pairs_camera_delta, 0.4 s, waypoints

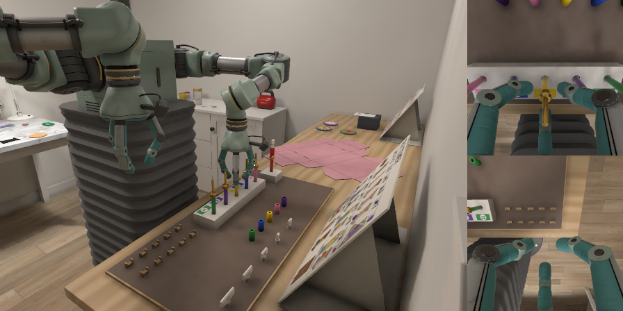R -196 12 582, 1 94 35, -89 16 -42, 35, tips 0 -26 146, 22 13 146, -23 13 146. L 9 64 884, 0 94 35, -4 35 -93, 38, tips 0 27 146, 24 -13 147, -23 -13 146. Base. Camera 1274, 0 -94 -35

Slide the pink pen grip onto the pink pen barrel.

R: grip=-1 thumb thumb_x=+0 thumb_y=+0 thumb_z=+0 index index_x=+0 index_y=+0 index_z=+0 middle middle_x=+0 middle_y=+0 middle_z=+0 | L: position x=+3 y=-52 z=-21 grip=+1 thumb thumb_x=+0 thumb_y=+0 thumb_z=+0 index index_x=+1 index_y=+0 index_z=+0 middle middle_x=+0 middle_y=+0 middle_z=+0
